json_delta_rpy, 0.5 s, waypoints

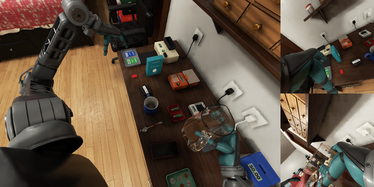R 463 27 261, -13 99 0, 99 13 0, 96, tips 13 -9 123, 20 106 124, 3 102 126, -14 104 122. L 347 536 279, 0 0 -100, -100 0 0, 96, tips 15 12 123, 21 -106 124, 4 -106 125, -13 -107 122. Base. Camera 195 58 679, 26 42 -87, 85 -53 0

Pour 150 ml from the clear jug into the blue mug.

{"right": {"position": {"x": 0.1, "y": -3.1, "z": 1.9}, "rotation": {"roll": -0.4, "pitch": 0.1, "yaw": 0.0}, "grip": 0.87, "thumb": {"thumb_x": 4.4, "thumb_y": 30.0, "thumb_z": 3.0}, "index": {"index_x": 0.2, "index_y": -15.8, "index_z": 4.2}, "middle": {"middle_x": 1.0, "middle_y": -13.3, "middle_z": 0.0}, "ring": {"ring_x": 2.0, "ring_y": -11.0, "ring_z": 2.0}}, "left": {"position": {"x": -0.1, "y": -2.6, "z": -1.2}, "rotation": {"roll": -0.1, "pitch": 0.0, "yaw": 0.0}}, "base": {"forward": 1.3, "left": 2.3, "turn_left": 0.0}}
